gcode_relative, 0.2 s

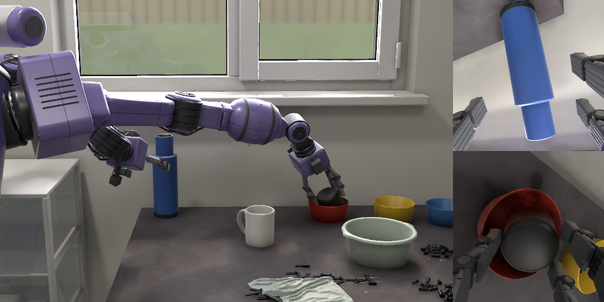R 554 -861 84, 29 -43 -86, 17 -86 48, 66. L 500 -338 186, 83 -30 -47, 34 94 0, 104. Camera -1140 -530 602, 97 -2 -22, -2 -100 0

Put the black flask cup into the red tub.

T1 G91 G1 X0.1 Y-0.2 Z-0.5 A0.0 B0.0 C0.0 S79.4
